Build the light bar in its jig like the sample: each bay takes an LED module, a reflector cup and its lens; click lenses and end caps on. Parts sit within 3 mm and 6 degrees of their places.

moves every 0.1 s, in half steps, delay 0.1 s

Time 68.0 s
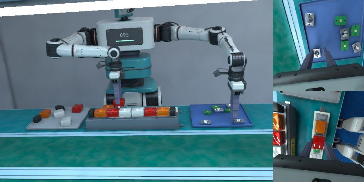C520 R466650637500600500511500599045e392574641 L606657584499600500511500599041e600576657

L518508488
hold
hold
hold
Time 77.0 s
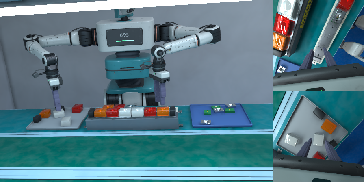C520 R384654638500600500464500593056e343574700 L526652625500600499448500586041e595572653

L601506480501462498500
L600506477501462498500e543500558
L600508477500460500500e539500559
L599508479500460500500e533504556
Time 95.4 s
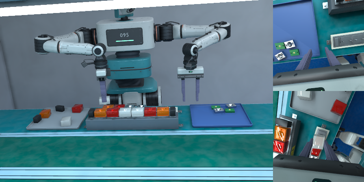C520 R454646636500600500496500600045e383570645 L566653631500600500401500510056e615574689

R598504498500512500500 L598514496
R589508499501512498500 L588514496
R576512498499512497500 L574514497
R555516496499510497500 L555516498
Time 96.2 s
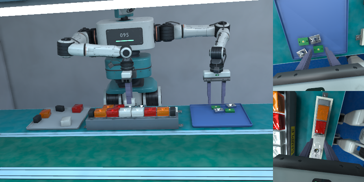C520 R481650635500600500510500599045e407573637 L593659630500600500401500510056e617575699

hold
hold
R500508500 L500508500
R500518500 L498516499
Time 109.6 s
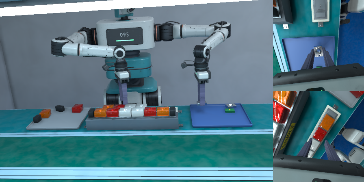C520 R467651640501600499463501593056e392572641 L567653622500600499502501600033e613572680

R397498521501456503500 L403492517500504500500e477490445
R397500521501456503500 L403494515499504502500
R395502520502454501500 L403496515501504503500
R395502520502454501500 L403498517502504501500
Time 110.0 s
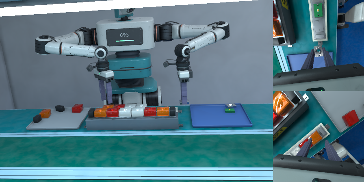C520 R444651644501600499434501575056e370571654 L545652626500600499505500600033e607571667

R397502521501456503500 L403498517500504500500
R397504521501456503500 L403500515499504502500
R399506520501454503500 L405502516501504503500e441496433
R408508519501454503500 L414504515501504503500e439496441
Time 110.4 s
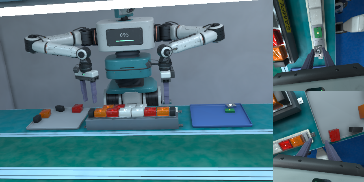C520 R421652649501600500412501548056e351571676 L524652630501600500508500600033e594570651

R422508516499456502500 L426508512499504502500e444500452
R441510513499462502500 L447510509
R458512507501470503500 L464510505500502500500
R479510504501484503500 L481508503
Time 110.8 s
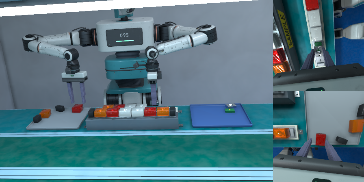C520 R407654652501600500402501520056e345573692 L511654632501600500510500599033e584571643

hold
R500500500
R501500498500500500500
hold
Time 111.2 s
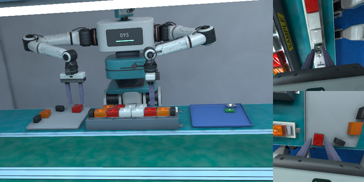C520 R407654652500600500402500518056e345573693 L511654632500600500510500599033e583571643

R500500500
L500502500
L500506500
L500508500
L500510500
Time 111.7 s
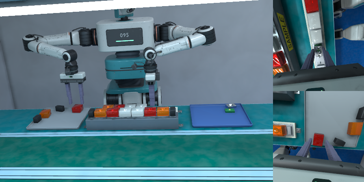C520 R407654652500600500402500519056e345573693 L511655632500600500510500599033e583572642

L500510500
L500510500
L500510500
L498512499
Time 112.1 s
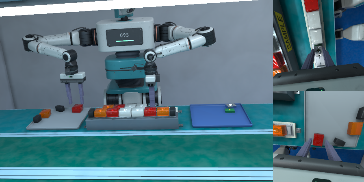C520 R407654652500600500402500519056e345573693 L511657632501600500510500599033e583573642

L498510499
L500506500
L500504500500500500510
L500502500500500500508
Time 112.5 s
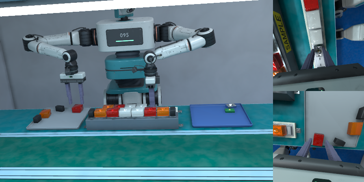C520 R407654652500600500402500519056e345573693 L511659632500600500510500599033e583574642

L500502500
hold
hold
hold
L500480500
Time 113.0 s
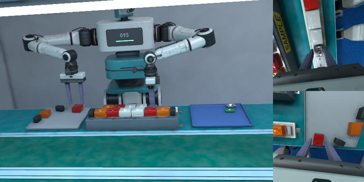C520 R407654652500600500402500519056e345573693 L510659632500600500510500599041e583574642

L504462500500498500500
L529464497500486500500
L559476491500470500500
L581486487500462500500
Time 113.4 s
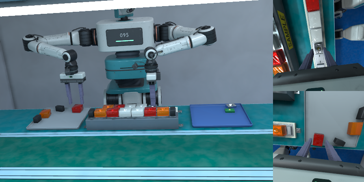C520 R407654652500600500402500519056e345573693 L515653631501600500503500600041e589571647

L592492485500460500515e568494566
L598496486500458500500e567496574
L601500484500458500500e558502575
L601502484501458498500e549504571
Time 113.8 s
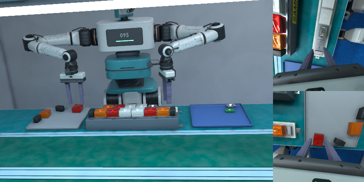C520 R407654652500600500402500519056e345573693 L533651628500600499475501597041e601570659

L598502486501458498500
L598504486501458498500
L599504484501458498500
L599506484500458500500
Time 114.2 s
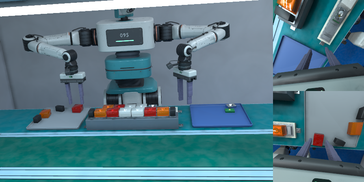C520 R407654652500600500402500519056e345573693 L555652625500600500445500584056e611572675

L598506486500458500500
L598508486499458497500
L599510484499458497500
L599510484501458498500
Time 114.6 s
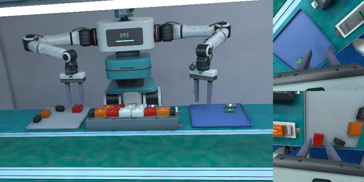C520 R407654652500600500402500519056e345573693 L580653621500600500419500558056e615574687

L598510486501460498500
L587512487498460499500
L574514488498460499500
L555516492501464498500
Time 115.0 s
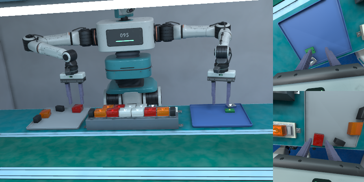C520 R407654652500600500402500519056e345573693 L598655618499600500406499533056e616574690

L537516493501474498500
L519510497499486497500
hold
hold
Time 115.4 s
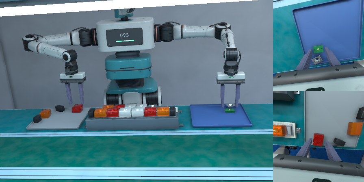C520 R407654652500600500402500519056e345573693 L607659617500600500401500513056e616575690

hold
L503508499
L503518499
L500524500e500498494
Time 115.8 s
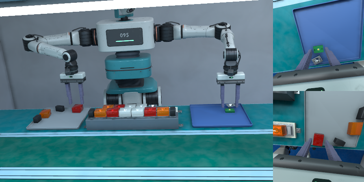C520 R407654652500600500402500519056e345573693 L608660617501600500401501513056e616575689

L500526500e500498494
L501518498e499500493
L500508500e501500498
hold
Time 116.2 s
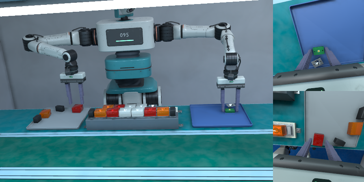C520 R407655652500600500402500519056e345573693 L608664617501600500401501513056e615575688

hold
hold
L500500500500500500460
L500500500500500500460
L500500500500500500460
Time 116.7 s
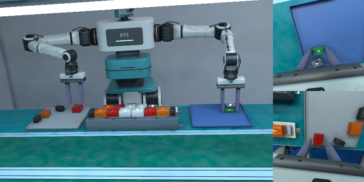C520 R407654652500600500402500519056e345573693 L608664617501600500401501513048e615575688

L500500500500500500460
L500500500500500500490
L500500500500500500490
L500500500500500500490
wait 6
L500482500
L496462500
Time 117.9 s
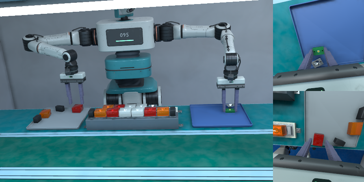C520 R407654652500600500402500519056e345573693 L608663617501600500401501513045e615575689

L477456504
L456462508
L431474511502498501500
L410484514
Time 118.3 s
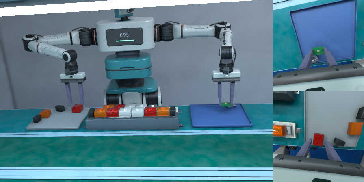C520 R407654652500600500402500519056e345573693 L598655618501600500401501513045e616574690

L403490515
L403492515
L403494515499500502500
Re500502500 L403494515e490490466
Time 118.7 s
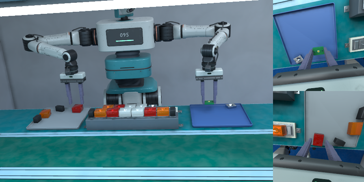C520 R407654652500600500402500519056e345573693 L577653622501600500401501512045e615574685

L403496515e485490457
L403498515501498503500e481492449
L403500517e475494445
Re500494496 L403498517
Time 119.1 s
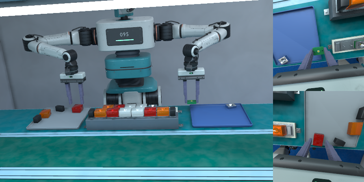C520 R407654652500600500402500519056e345574693 L555652625501600500401501511045e610572674

L403500515
L406502514
L415506513500498500500
L426508512
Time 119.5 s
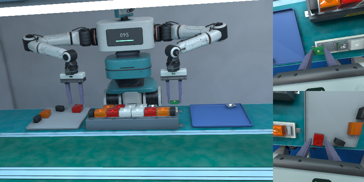C520 R407654652500600500402500519056e345573693 L537653628501600500401501511045e604571663

L444510510
L463512507
L481508503
hold
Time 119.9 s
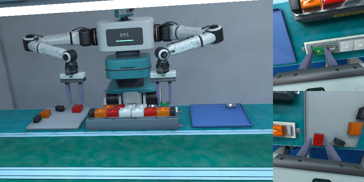C520 R407654652500600500402500519056e345573693 L526655630501600500401501510045e595573653

hold
hold
L500502500
L501506498
L501510498
